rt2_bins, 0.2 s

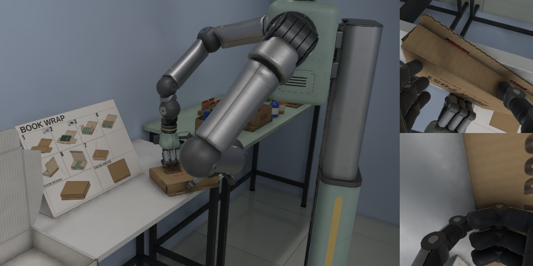R 487 -137 27, 3 -4 -100, -61 79 -5, 0, tips 0 8 141, 23 11 109, 0 11 108, -23 12 108. L 344 -51 46, 54 -48 -69, 38 87 -31, 88, tips 0 50 146, 23 -61 145, 0 -56 147, -23 -55 147. Base. Camera 44 1305 704, 21 -92 -34, -97 -23 4

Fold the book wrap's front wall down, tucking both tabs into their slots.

0 133 123 129 128 128 128 255 128 127 129 128 128 128 128 128 128 128 127 128 127 130 128 128 127 134 111 128 130 128 128 130 129 128 128 128 128 128 128 128 128 128
